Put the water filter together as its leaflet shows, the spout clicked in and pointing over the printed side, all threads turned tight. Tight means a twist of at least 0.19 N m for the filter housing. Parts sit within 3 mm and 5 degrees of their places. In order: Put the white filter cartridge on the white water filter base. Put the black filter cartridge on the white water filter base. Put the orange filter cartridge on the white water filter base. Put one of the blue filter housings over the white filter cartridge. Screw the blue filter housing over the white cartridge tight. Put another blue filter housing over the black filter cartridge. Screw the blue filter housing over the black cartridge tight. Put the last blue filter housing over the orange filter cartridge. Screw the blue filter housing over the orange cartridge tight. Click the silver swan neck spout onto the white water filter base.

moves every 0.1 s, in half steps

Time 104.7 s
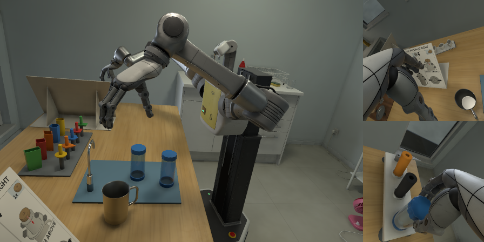C523 R390607632500600499412501547049t513519634i526584635m507584635r489546560e479546682 L473559390500600500575500566104t509510633i525388635m506387635r489387631e569554415

R501498501503610500500t500516498
R501498501504610498500t500517497
R501498501504608498500t500517497e433494401
R501498501504608498500t500517497e441490394
R501500501503610497500t500517497e450480381
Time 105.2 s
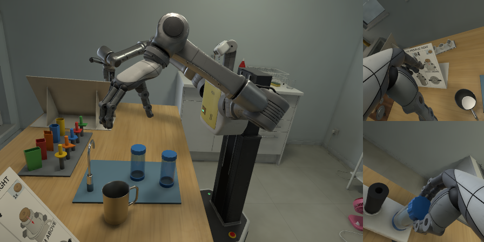C523 R390608632500600499505501600049t513518634i526583635m507583635r489546560e463543659 L473559390500600500575500566104t509510633i525388635m506387635r489387631e569554415

R501498501503610497500t500517497i499492499m500493499e457482374
R501498501503594500500t500517497
R501496501503554500500t500517497e475514443
Rt500516497m500492498
Rt500516497
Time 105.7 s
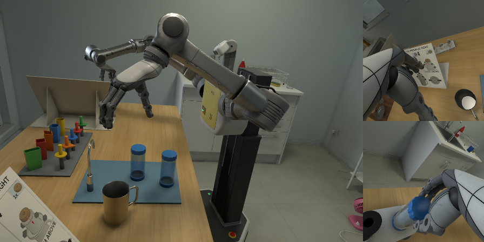C523 R390608632500600499557500582049t513518634i526583635m507584635r489546560e457541640 L473559389500600500575500566104t509510633i525388635m506387635r489387631e569554415

Rt500517497
Rt500517497
Rt499517497
Rt499516497
R502496504t499516497
Rt499516497
Rt499517497
Rt499517497
Rt499515498m500493498
Rt500507499i499496499m500497499
R502496504500498500500t500499500i500501500m500501500
R500496503500496500500
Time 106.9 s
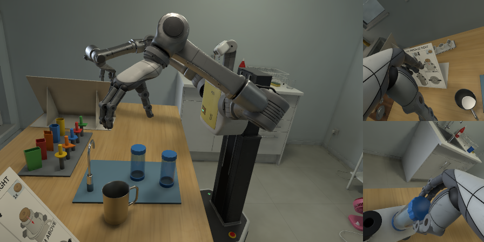C523 R390607632500600500556500583051t513517634i526584635m507584635r489546560e457541641 L473559389500600500575500566104t509510633i525388635m506387635r489387631e569554415

R501496501500496500500i500501500m500501500
R503498503500496500500t500500499i500501500m500501500
R503500503500496500500t500498500i500502500m500502500
R503500503500468500500t499494500i500505500m500505500r500499502
R503500503500430500500t499493500i500506500m500506500r500498505
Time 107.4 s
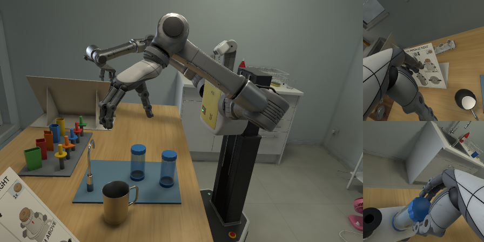C523 R389607633501600500545500589057t513514634i526587635m507587635r489546561e458540643 L473559389500600500575500566104t509510633i525388635m506387635r489387631e569554415

R504498504500406500500t499496500i500505500r500497507
R503498505499396501500r500498507e544480577
R503500505499392501500r500499505
R503500503497392500500r500500503
R501500501497392500500r500500502e555512592
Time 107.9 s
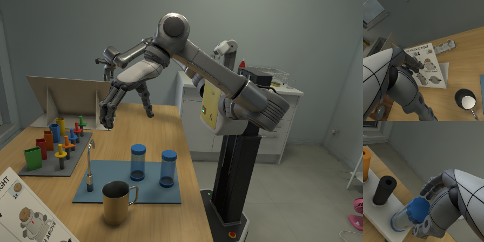C523 R390607633501600501452500588066t512510634i526592635m507592635r489543570e471536665 L473559389500600500575500566104t509510633i525388635m506387635r489387631e569554415

R501500501497392500500
R504498501497392500500
R504498504496392502500e555528573
R502498504496394502500
R502498504496398502500
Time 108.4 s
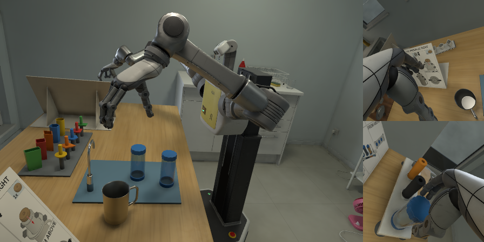C523 R390607633501600501400501504066t512510634i526592635m507592635r489543571e486542686 L473559390500600500575500566104t509510633i525388635m506387635r489387631e569554415

R500498503496406502500
R500498503497412500500
R500498503497416500500
R500498500497414500500e467536492
R500498500497410500500
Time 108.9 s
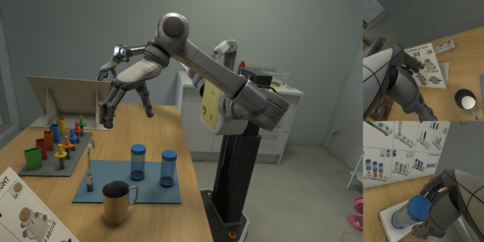C523 R390607633500600502431501427066t512510634i526592635m507592635r489543571e485548688 L473559390500600500575500566104t509510633i525388635m506387635r489387631e569554415

R501500501497402497500
R501498499497394497500
R503498497497392497500
R503498497500392497500
R504500498500420497500
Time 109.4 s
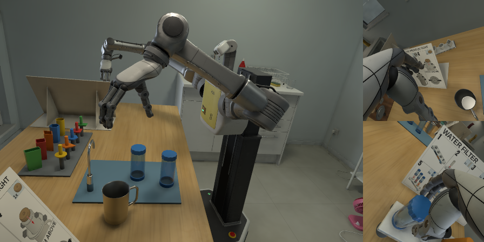C523 R389607633499600500523501403066t512510634i526592635m507592635r489543571e465557672 L473559390500600500575500566104t509510633i525388635m506387635r489387631e569554415

R504500498498466496500
R504498501500492497500
hold
hold
hold
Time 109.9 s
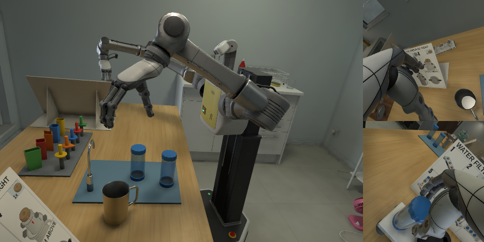C523 R390607633500600500538500407066t512510634i526592635m507592635r489543571e462559667 L473559390500600500575500566104t509510633i525388635m506387635r489387631e569554415

R501500499
R503502497
hold
hold
R501498501
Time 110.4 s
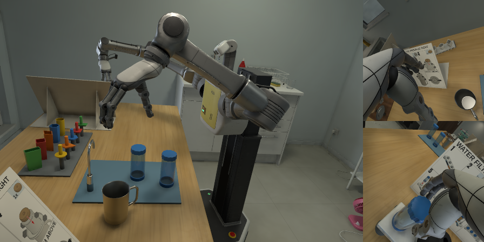C523 R390608633500600500538500407066t512510634i526592635m507592635r489543571e461559667 L473559390500600500575500566104t509510633i525388635m506387635r489387631e569554415

hold
Rt500502500i499498500m500499500
R503498500500502500500t501506500i499495500m500495500
Ri500495500
R504498501500504500500t501505500i500495500m500495500
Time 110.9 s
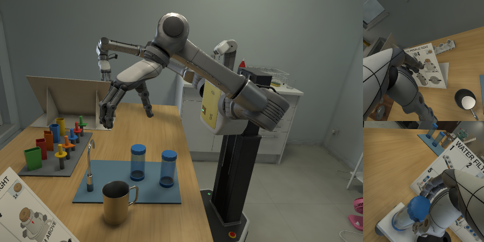C523 R389608632500600500537500407057t513514634i525588635m507588635r489543571e461559667 L473559390500600500575500566104t509510633i525388635m506387635r489387631e569554415

Rt501504500i500495500m500495500
R503500503500504500500t501504500i500495500m500495500
R501500501i500501500m500498500
R501498501500504500500t500504500i500498500m500497499
R501500501500508500500t500511499i499494499m500494498r500501497
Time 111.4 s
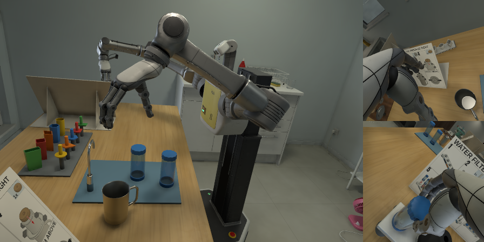C523 R389608633501600500533500405051t513517634i526585635m507584635r489543571e462559668 L473559390500600500575500566104t509510633i525388635m506387635r489387631e569554415

R501500501501540501500t501517498i499490499m500491498r500500497e529486534
R503498503501578501500t501516497r500500497
R504498504499602501500t501517497i499490499m500491498r500500497
R504500504499610501500t501517497r500500497e581470572
R504498501499604501500t501517497r500500497
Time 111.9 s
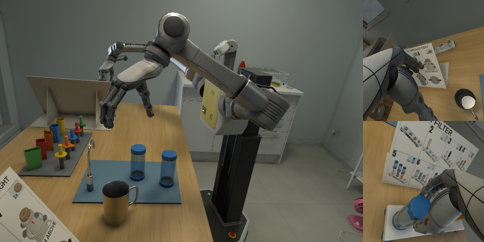C523 R390608633502600501454502411049t513519634i526584635m507584635r489544565e478553684 L473559390500600500575500566104t509510633i525388635m506387635r489387631e569554415

R504500501500594503500t501516497r500501497e554468532
R504500501500588503500t501517497m499491498r500501497
R504498498500586503500t501517497r500501497
R504500498500588503500t501517497r500501498
R504500498500594503500t501517497
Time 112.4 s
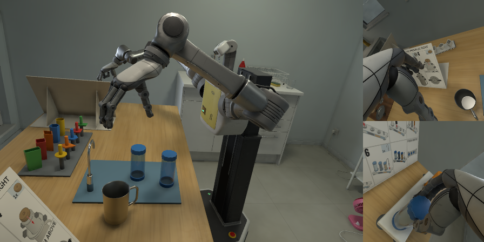C523 R390608633501600500405501468049t513519634i526584635m506583635r489545561e487547690 L473559390500600500575500566104t509510633i525388635m506387635r489387631e569554415

R503500497501602501500t501517497r500502499
R503498497501592501500t501516497e461484460
R501498499501570501500t501517497
R501498499501554501500t501517497
R501498499503550500500t501517497i499491499
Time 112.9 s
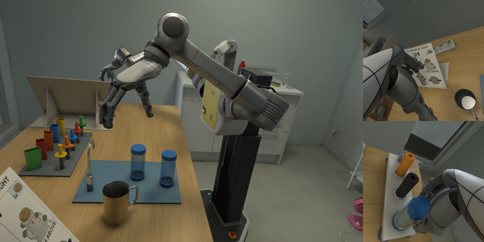C523 R390608633500600499411500546049t513519634i526584635m506583635r489547560e480545683 L473559390500600500575500566104t509510633i525388635m506387635r489387631e569554415

R501498499503548500500t501517497
R500498497501548499500t501517497
R499498499500550500500t501517497e465488453
R501498499501550501500t501517497
R500498497503550500500t501517497
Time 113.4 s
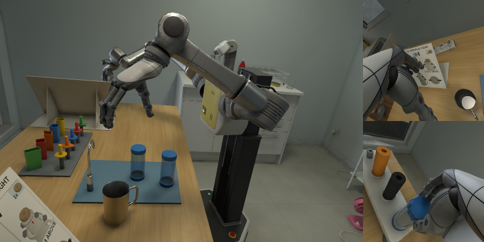C523 R390608632500600500441500580049t513518634i526583635m507583635r489547560e473542673 L473559390500600500575500566104t509510633i525388635m506387635r489387631e569554415

R499498499501550499500t501517497
R499500499501550499500t501518497e468486442
R499500499501552499500t501518497
R501498499501544499500t501518497
R504498501500530500500t501517497m500490498
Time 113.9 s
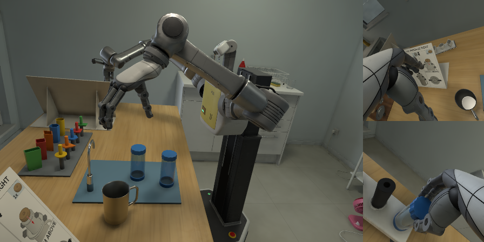C523 R389608632500600500476500597048t513519634i527582635m507585635r489547560e466540661 L473559389500600500575500566104t509510633i525388635m506387635r489387631e569554415

R506500502500522500500t501516497
R509500502501518499500t501516497
R507500501501518499500t501516497
R506500502501520499500t501516498
R504498501500520500500t501517498
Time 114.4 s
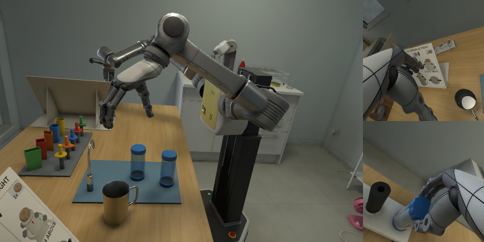C523 R389608632500600500494500600048t513519634i527582635m508584635r489547560e464541657 L473559390500600500575500566104t509510633i525388635m506387635r489387631e569554415

R503500500500520500500t501517497e487502475
R503500500500520500500t502517497
R503500500500518500500t502517497
R504500501500518500500
R504500501501520499500
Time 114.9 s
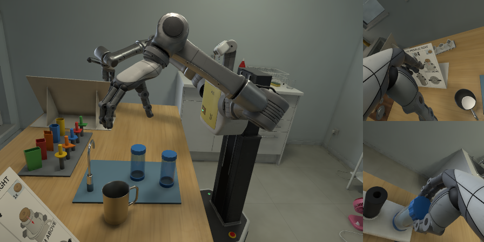C523 R389608632500600500509500600049t513518634i527582635m508584635r489547560e462541654 L473559390500600500575500566104t509510633i525388635m506387635r489387631e569554415

R504500501500530497500
R504500501499542499500e482498452
R504500501500548500500e481494440
R503500500500552500500e479498436
R500500500500552500500
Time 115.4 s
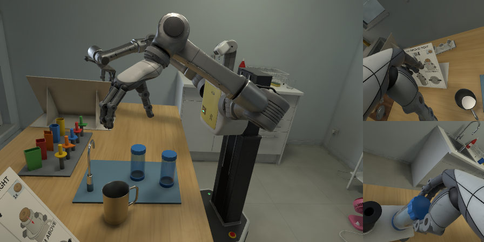C523 R390608632500600500547500588049t513519634i527583636m508584635r489547560e458540643 L473559389500600500575500566104t509510633i525388635m506387635r489387631e569554415

R499500501500552500500
R501500501501542499500e479522457
R503500500500528500500
R503500500500522500500e490510469
R504500498500520500500
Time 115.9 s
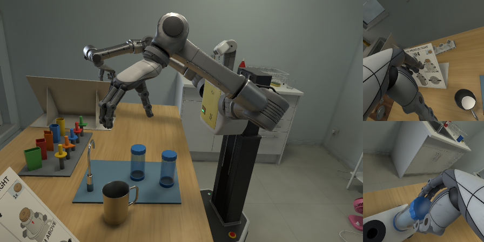C523 R389608633500600500571500571048t513519634i527582635m508585636r489547560e455542635 L473559390500600500575500566104t509510633i525388635m506387635r489387631e569554415

R505498497500518500500
R505500497499518499500
R504500498499514499500
hold
hold
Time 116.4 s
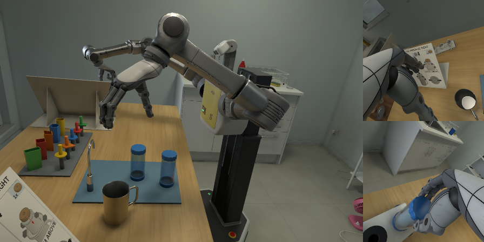C523 R389608633500600500577500564049t513519634i527582635m508585636r489547560e454544633 L473559390500600500575500566104t509510633i525388635m506387635r489387631e569554415

Rt503512498i498494499m499492498 L501498499
R503500500500500500500t501503500i499498500m500498500 L500498497
R503500500500498500500t500499500i500501500m500501500e499502486 L500498497
R503500500499498501500e498500487
R503500500499498501500t500499500i500501500m500501500e495506493
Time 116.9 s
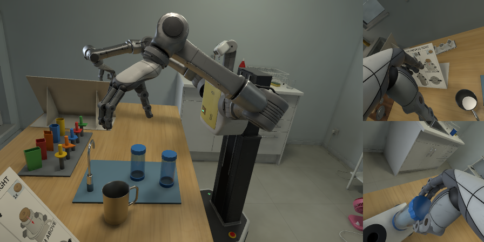C523 R389608632500600500576500565052t513517634i527585636m508586636r489547560e454543633 L473559389500600500575500566104t509510633i525388635m506387635r489387631e569554415

R501494501500498500500
R503474503500500500500t499497500i500502500m500503500
R503448503t499494500i499507500m500507500r500498503 L503498503
R504418498499488501500t499491500i499510500m499509500r500499505e510470482
R508398494500474500500i499506500m499505500r500499506e521448473
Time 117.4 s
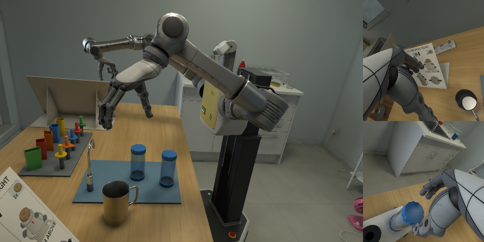C523 R389595632500600499571501570068t512510634i527594636m507595636r489545564e456538632 L473559389500600500575500566104t509510633i525388635m506387635r489387631e569554415

R513382485500464500500m499501500r500499506e531434466
R515380474500458500500t500499500i499500500r500499505e536434465
R522394458500458500500r500499504e537442471
R527416446501460501500r500499502e534448477
R533442433501462501500r500499501
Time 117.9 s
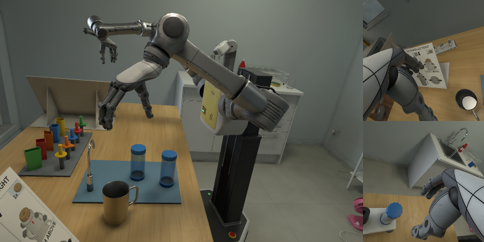C523 R395567620499600500540500592071t512508634i525594636m507595636r489544571e468519626 L473559389500600500575500566104t509510633i525388635m506387635r489387631e569554415

R538466418500460500500
R544488402500454500500
R550504392499450499500
R553508386499448499500e527472473
R551510385499446499500e524476467
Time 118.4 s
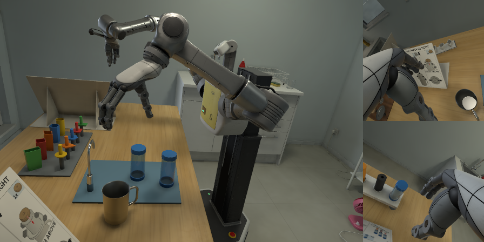C523 R407566591500600501494499600071t512508634i525594636m507595636r489543571e477509622 L473559389500600500575500566104t509510633i525388635m506387635r489387631e569554415

R553510386499444499500e518482471
R551510388499444499500e515486471
R551510388497442500500e512490468
R551510385497442500500e509494465
R551510385497442500500e506496463
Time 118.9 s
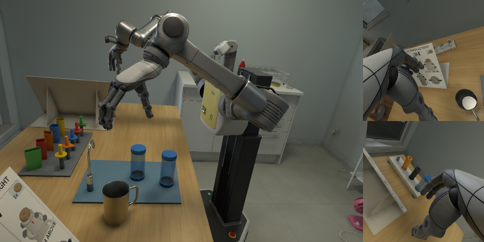C523 R421569558499600501442499582071t512508634i525594636m507595636r489543571e483504614 L473559389500600500575500566104t509510633i525388635m506387635r489387631e569554415

R551510385497440500500e503498463
R553510386499440499500e500504460
R551512388497442497500e499508459
R550512387496442499500e497510458
R548510385497442500500e494512455
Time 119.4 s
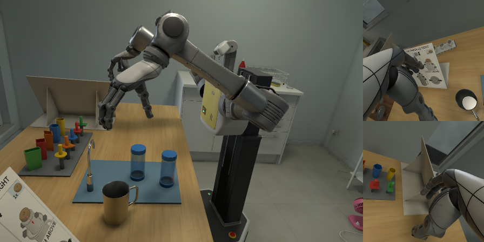C523 R434572529500600501410499543071t512508634i525594636m507595636r489543571e484504603 L473559389500600500575500566104t509510633i525388635m506387635r489387631e569554415

R550508387497442500500e492516452
R551510385496442499500e490522451
R551510385496442499500e491526447
R548510385496444499500e491528444
R548510385496446499500e491532438
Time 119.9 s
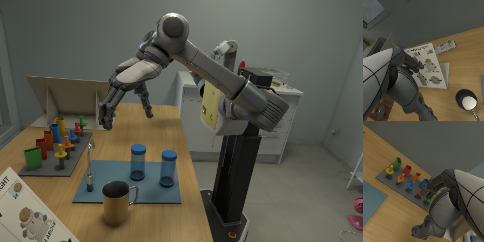C523 R448575497500600501401500489071t512508634i525594636m507595636r489543571e483509589 L473559389500600500575500566104t509510633i525388635m506387635r489387631e569554415

R550510387497446500500e493538435
R550510387497448500500e494544431
R548510385496450499500e497548428
R549520388496452499500e500554425
R545532395496454499500e501560426
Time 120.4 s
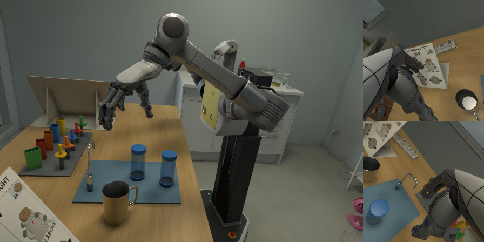C523 R463580462500600502420501439071t512508634i525594636m507595636r489543571e484520569 L473559389500600500575500566104t509510633i525388635m506387635r489387631e569554415

R537550413496460499500e492568437
R527566433496464499500e473584449
R517584456496466499500e464584468
R507590474497470500500
R504574490497480500500
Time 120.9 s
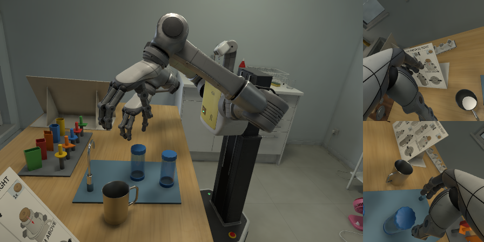C523 R469598447499600501442501418071t512508634i525594636m507595636r489543571e479538558 L473559389500600500575500566104t509510633i525388635m506387635r489387631e568554415

R501554499496490499500
R499528504
hold
hold
R500498503500500500500
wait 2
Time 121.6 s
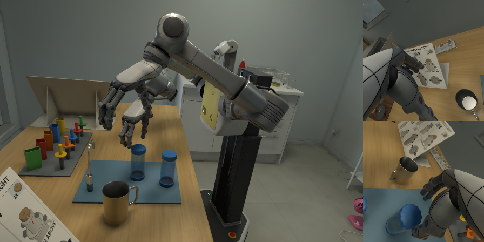C523 R469606447500600500446500416071t512508634i525594636m507595636r489543571e476543558 L473559389500600500575500566104t509510633i525388635m506387635r489387631e569554415

hold
hold
R502496504
R500496506
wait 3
R510502506
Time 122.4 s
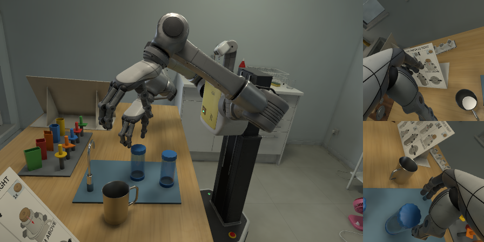C523 R469606447500600500446500416071t512508634i525594636m507595636r489543571e476543558 L473559389500600500575500566104t509510633i525388635m506387635r489387631e569554415

R518506510
R515516508
R509528505
R504536504501498499500
R502534504e498518490
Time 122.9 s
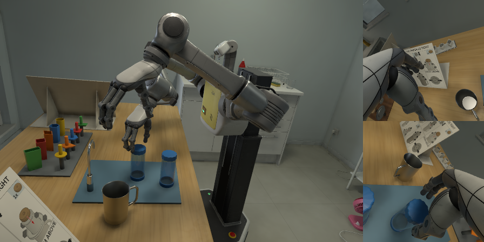C523 R472612448500600500447500415071t512508634i525594636m507595636r489543571e475545558 L473559389500600500575500566104t509510633i525388635m506387635r489387631e569554415

R502520504
hold
hold
hold
Rt500501500i500499500m500498500
Rt501504500i500496500m500495500
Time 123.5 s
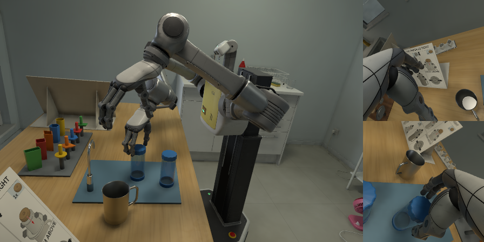C523 R472615448500600500447500415070t512508634i525594636m507595636r489543571e474545558 L473559389500600500575500566104t509510633i525388635m506387635r489387631e569554415

hold
Rt501504500i500496500m500495500
Rt501504500i500496500m500494500
Rt501504500i500495500
Rt501504500i500495500m500494499
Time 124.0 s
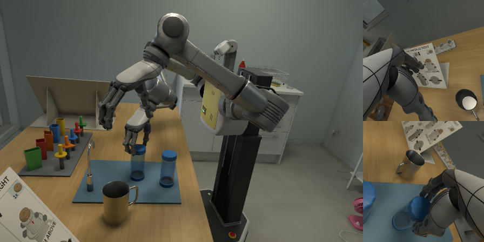C523 R472615448500600500447500415057t513513634i525588636m507586636r489543571e474545558 L473559389500600500575500566104t509510633i525388635m506387635r489387631e569554415

Rt501504500i500495500m500494499
Rt501504500i500495500m500494500
Rt500499500i500494500m500501500
Rt500504500i500498500m500499500
Rt501511499i500497499m500495498r500500498
Rt501519498i499494499m500492498r500500497
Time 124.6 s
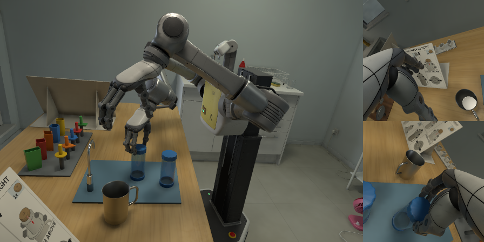C523 R472615448500600500447500415051t513515634i526582636m507582636r489543571e474545558 L473559389500600500575500566104t509510633i525388635m506387635r489387631e569554415

Rt501518497i499492498m500492497r500500497
R502494504t501519497i499490498m500490498r500500497
R502476504t501518497r500500497
R502450504499500501500t501518497r500500497
R499420510499498501500t501518497r500501497
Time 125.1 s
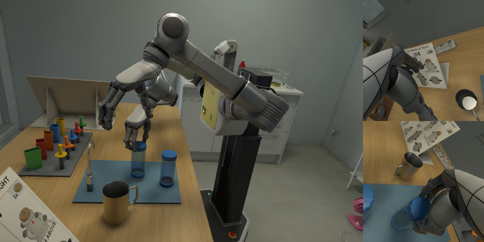C523 R471610448500600500447500415048t513517634i526582635m507582635r489543565e475543559 L473559388500600500575500566104t509510633i525388635m506387635r489387631e569554415

R495398517t501518497r500501497e511458518
R489388530500498500500t501518497r500501497e507452528
R483386544500496500500t501518497e501452538
R475392558t501518497r500501498
R470400570501496499500t501518497
